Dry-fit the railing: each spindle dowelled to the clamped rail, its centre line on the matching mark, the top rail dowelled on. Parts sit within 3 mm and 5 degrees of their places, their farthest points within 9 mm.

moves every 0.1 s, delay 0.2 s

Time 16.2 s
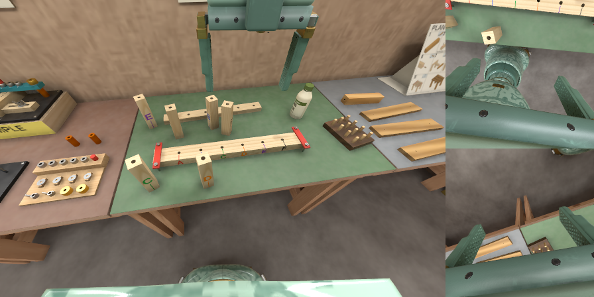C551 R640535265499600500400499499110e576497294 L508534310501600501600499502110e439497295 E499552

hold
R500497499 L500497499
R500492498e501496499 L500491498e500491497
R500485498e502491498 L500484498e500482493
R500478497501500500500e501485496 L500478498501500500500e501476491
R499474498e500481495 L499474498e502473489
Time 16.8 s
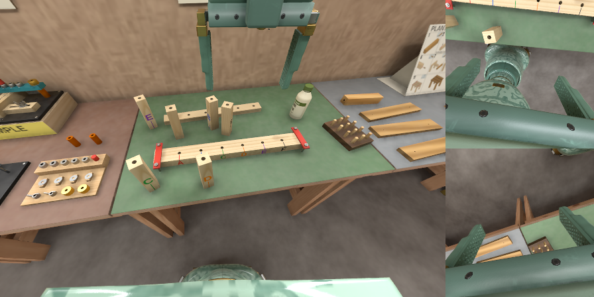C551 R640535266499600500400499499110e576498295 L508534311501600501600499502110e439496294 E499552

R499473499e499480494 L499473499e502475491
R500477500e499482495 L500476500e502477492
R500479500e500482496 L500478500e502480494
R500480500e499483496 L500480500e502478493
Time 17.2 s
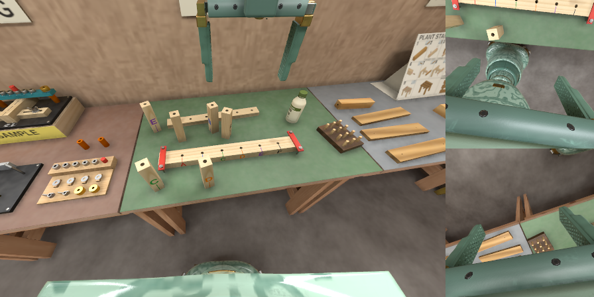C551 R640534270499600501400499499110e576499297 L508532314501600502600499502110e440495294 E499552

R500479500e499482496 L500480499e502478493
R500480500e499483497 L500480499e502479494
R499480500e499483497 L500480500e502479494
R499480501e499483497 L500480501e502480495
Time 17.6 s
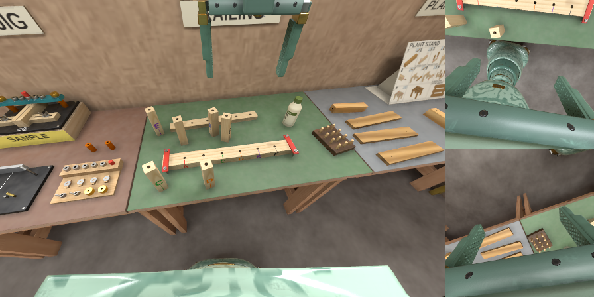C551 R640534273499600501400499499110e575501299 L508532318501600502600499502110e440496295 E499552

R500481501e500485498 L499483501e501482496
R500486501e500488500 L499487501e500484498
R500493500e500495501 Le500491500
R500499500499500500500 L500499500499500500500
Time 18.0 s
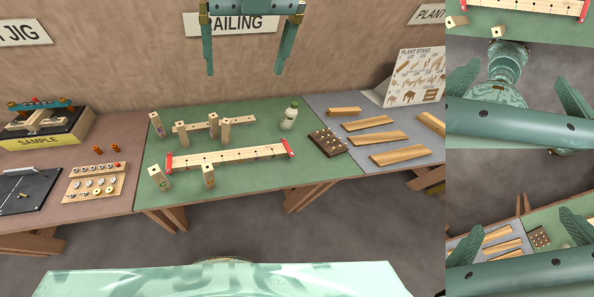C551 R640535277499600501400499499110e575503301 L508534322501600502600499502110e441495296 E499552

R500500500
R500498500500500500500
hold
hold
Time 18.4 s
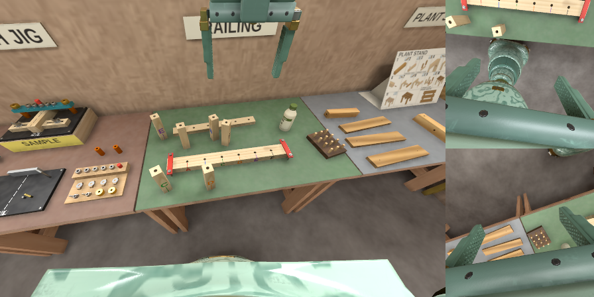C551 R640536277499600500400499499110e575504301 L508535322501600501600499502110e441496297 E499552

B502499502
R500500500 B506498508
B511497516
B515495522
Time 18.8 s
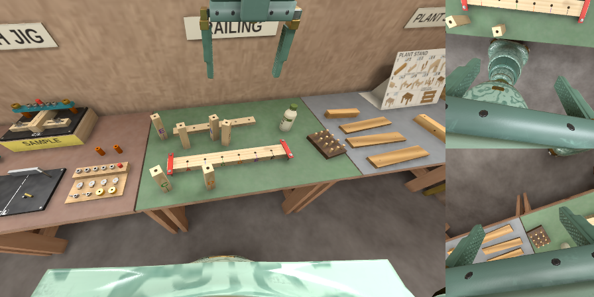C551 R640536277499600500400499499110e575504302 L508535322501600501600499502110e441496297 E499552

B519494527
B523493531
B525493534
B525492535
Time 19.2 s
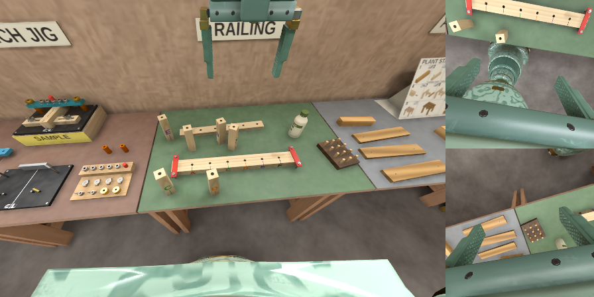C551 R640536277499600500400499499110e575504302 L508535322501600501600499502110e441496297 E499552

B525492534
B523493531
B519495527
B515496522
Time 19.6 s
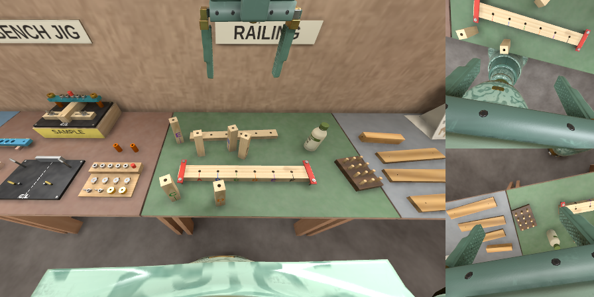C551 R640536277499600500400499499110e576504299 L508535322501600501600499502110e442496296 E499552

B511496516
B506498509
L501499498
hold
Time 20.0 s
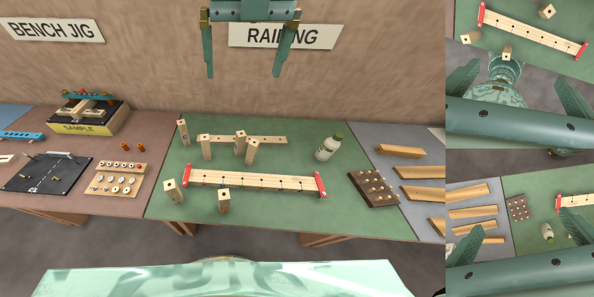C551 R640536277499600500400499499110e575504301 L508535322501600501600499502110e441496296 E499552

hold
hold
hold
hold
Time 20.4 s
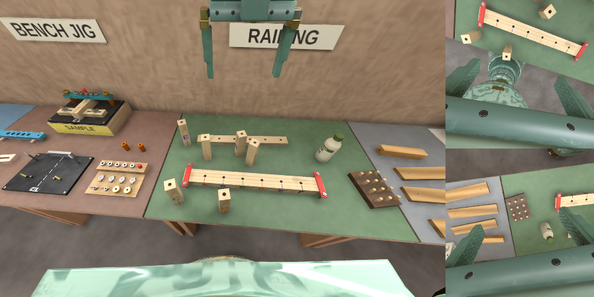C551 R640536277499600500400499499110e575504301 L508535322501600501600499502110e441496297 E499552

hold
L492503499500502500500
L483508499500504500500
L470513499500507500500
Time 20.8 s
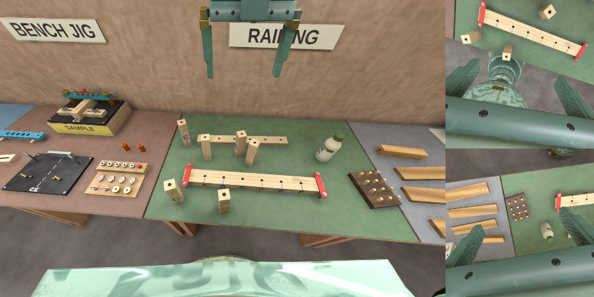C551 R640536277499600500400499499110e575504301 L507536322501600501600499501110e439496297 E499552

L459518498500510500500
L452521498500513500500
L450522498499516500500e451526502
L450523498499517501500e453528499
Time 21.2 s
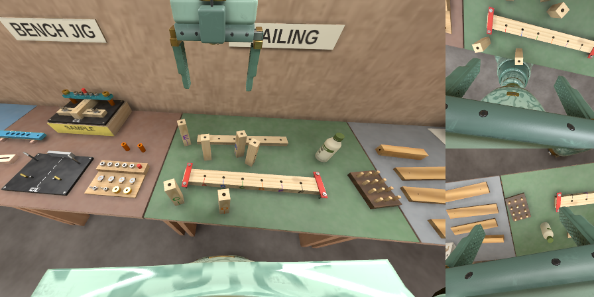C551 R640536277499600500400499499110e575504301 L493542322501600501599499489110e428500299 E499552

L452522498499517501500e456528495
L453521497500518500500
L454521497500518500500
L455520498499518501500
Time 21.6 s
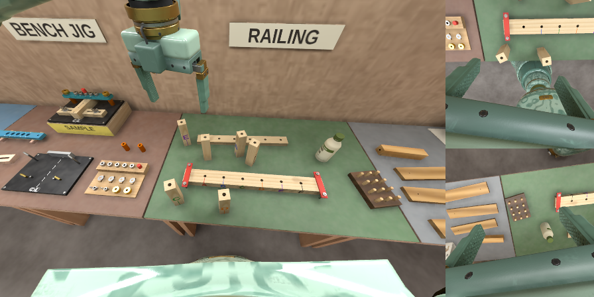C551 R640536277499600500400499499110e575504301 L470553321501600501592499461110e402515297 E499552

L455520498499518501500
L456520499500518501500e469528482
L455520499500517501500
L454520498500517501500
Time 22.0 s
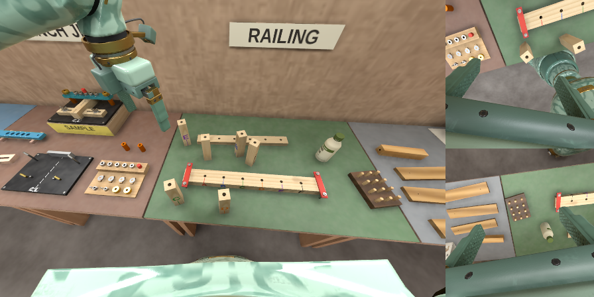C551 R640536277499600500400499499110e575504301 L450562321501600500578500438110e386527290 E499552

L453521498500517501500
L451522498499517501500
L451522498499516500500
L452522498500515500500e480522468
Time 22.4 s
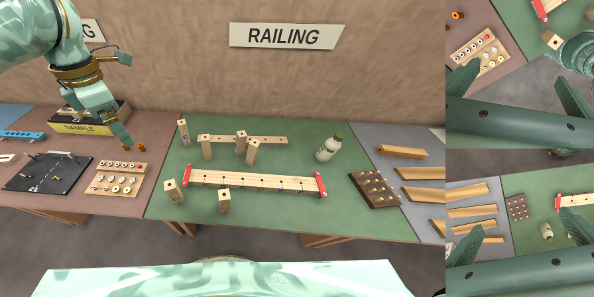C551 R640536277499600500400499499110e575504301 L429571321500600500560500420110e374537278 E499552

L456520498500512501500
L467515498500508501500
L479509499500505500500
L490504500500503500500
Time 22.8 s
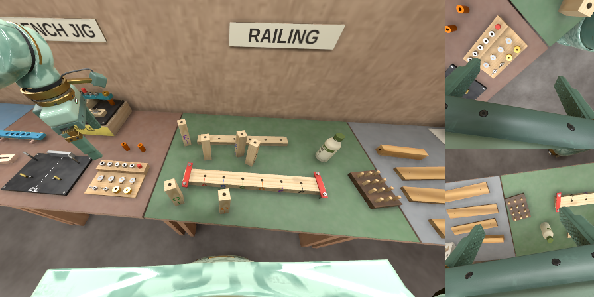C551 R640536277499600500400499499110e575504301 L411580320500600500544500410110e367544265 E499552

L497501500
hold
hold
hold
hold
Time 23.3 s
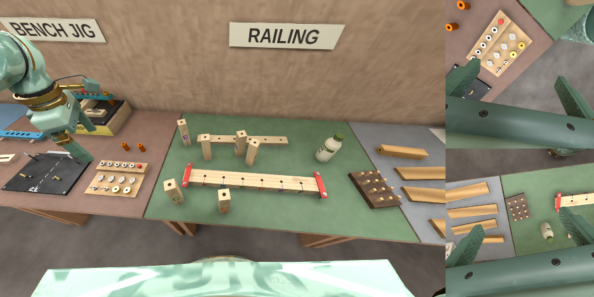C551 R640536277499600500400499499110e575504301 L408581320500600500542500409110e366545263 E499552

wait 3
R501500498499500499500
R504499495498501498500
R507499491496502498500
R509498487495502497500 L501499499
R511497483493502495500e510515504
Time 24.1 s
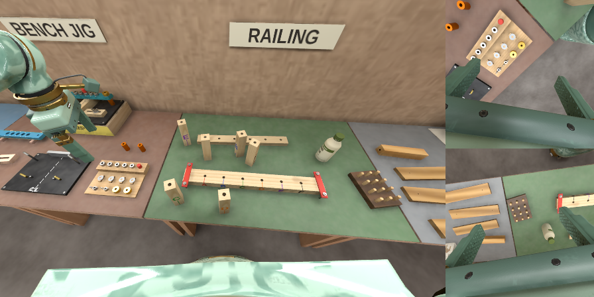C551 R641536276501600498400501500110e577505302 L408581320500600500542500409110e366545264 E499552

R512495481491502493500e514521505
R514493478489503492500e514522504
R515490475486504491500e516525503
R515486473484504491500e517527502
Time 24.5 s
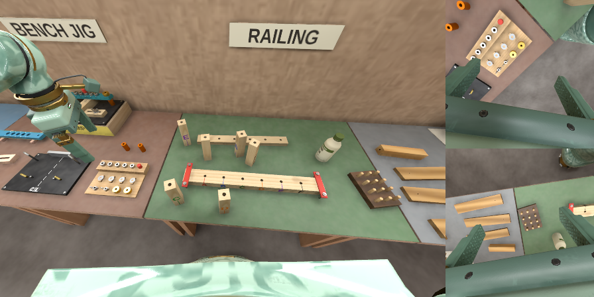C551 R646534268509599486400510502110e582513303 L408581320500600500542500409110e366545264 E499552

R514481472482503490500e520529499
R513476472479503489500e521532498
R511470474476503488500e523534495
R508464478474502487500e524537492
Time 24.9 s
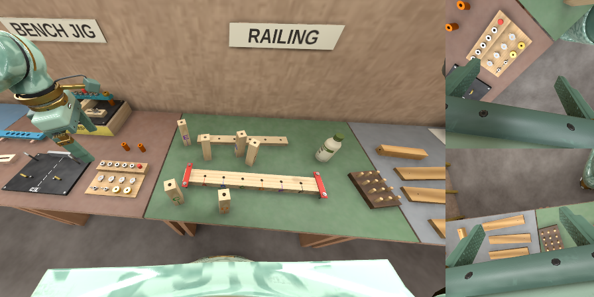C551 R652527256521589461403525503110e590525303 L408581320500600500542500409110e366545264 E499552

R504459482471502487500e524540489
R500454489467503487500e527539484
R496449500464503487500e527538480
R491448512462502487500e527537475
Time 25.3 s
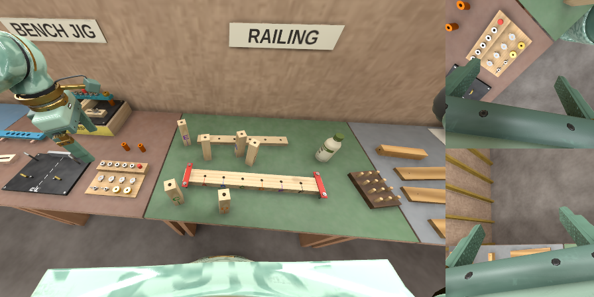C551 R654510248534561428410542493110e601541298 L408581320500600500542500409110e366545264 E499552

R486449525459502487500e527535471
R481454539456503488500e527531467
R478462554454505489500e526527463
R475474568451506488500e526521460
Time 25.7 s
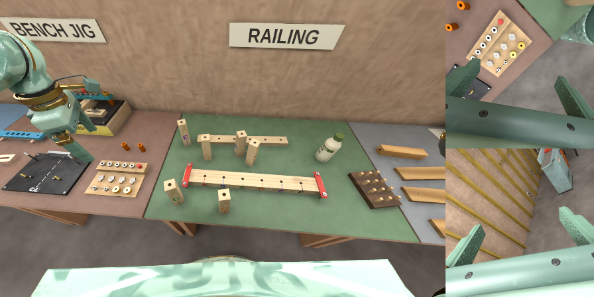C551 R650488256537503407418547468110e613556286 L408581320500600500542500409110e366545264 E499552

R473491579449507488500e526516456
R474511587447509488500e525510454
R475534592445511488500e524502453
R476558591444512485500e522494454
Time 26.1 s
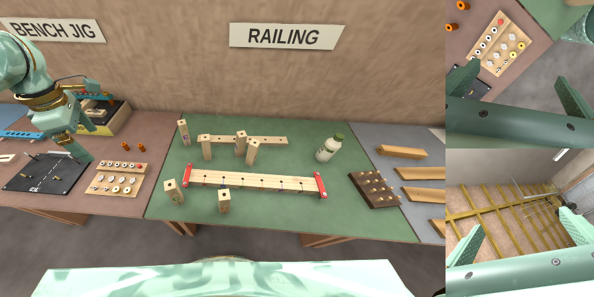C551 R638480287523433429420528447110e623563268 L408581320500600500542500409110e366545264 E499552

R472576579447512476500e519486459
R461583559454507464500e516478468
R451583536462498454500e513473478
R449580516469490451500e509474485
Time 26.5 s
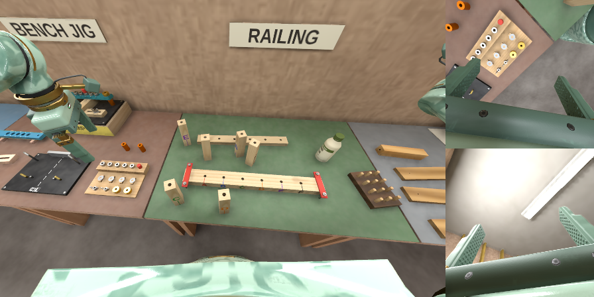C551 R626507324489401499415510448110e631558251 L408581320500600500542500409110e366545264 E499552

R453573499475486452500e506478490
R455559487484484456500e504480495
R458543480493483461500e503484501
R463532478499483464500e502486501
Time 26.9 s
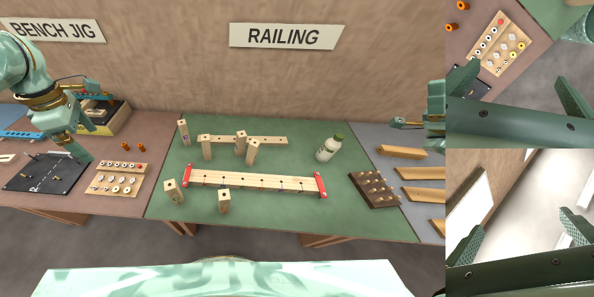C551 R606540329427438530440536428110e634549246 L408581320500600500542500409110e366545264 E499552

R471530478501484466500e501489500
R480532478501485467500e501491500
R490535479501487467500e502491498
R500536481502489468500e502492497
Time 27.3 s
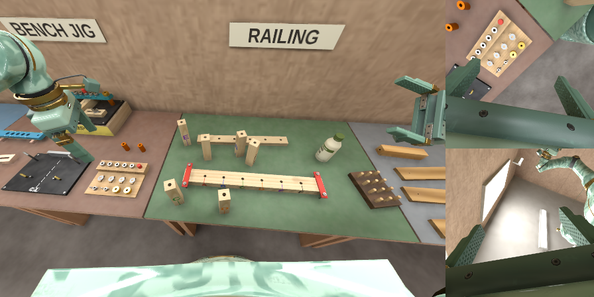C551 R592556320402484511482554417110e635544246 L408581320500600500542500409110e366545264 E499552

R507535484502491469500e501494496
R514534486502493470500e502495495
R520532487502494470500e501495494
R525530490501495471500e501496494
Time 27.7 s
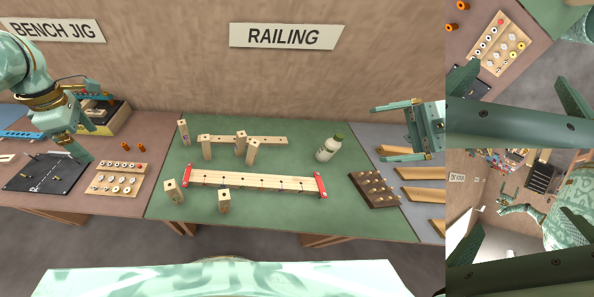C551 R593571313405531497521554418110e635540244 L408581320500600500542500409110e366545264 E499552

R528527493501496473500
R530524494502497474500
R532520496502498475500
R533517497502498476500
